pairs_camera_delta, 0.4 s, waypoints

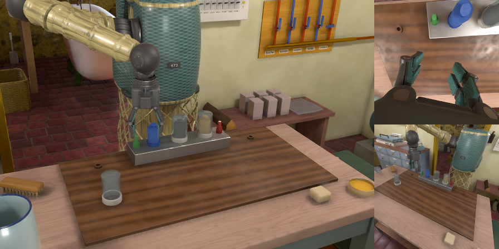R -126 19 1278, -3 91 42, 100 -1 8, 69. Camera 731, 3 -91 -42

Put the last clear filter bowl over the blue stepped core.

position x=-46 y=+48 z=-59 rotation rx=+0.8 ry=-35.0 rz=-16.1
